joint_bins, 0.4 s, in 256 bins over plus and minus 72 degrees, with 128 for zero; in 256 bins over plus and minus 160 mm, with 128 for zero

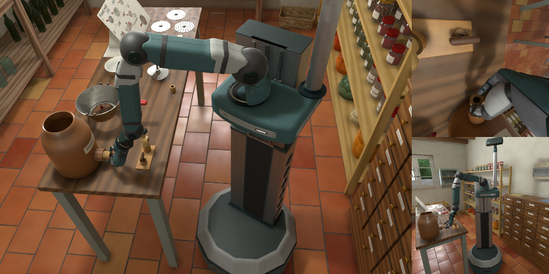R joints 54 69 104 -29 -115, 352 -468 66, -5 -87 -50, 64 36 -68, 15, tips 14 26 124, 15 68 125, 6 45 63. Torso joints 870. Base. Camera 829 414 1186, -52 -41 -75, -57 82 -5

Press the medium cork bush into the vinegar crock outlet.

128 129 125 130 128 1 128 128 128 128 128 128 128 128 128 128 128 128 128
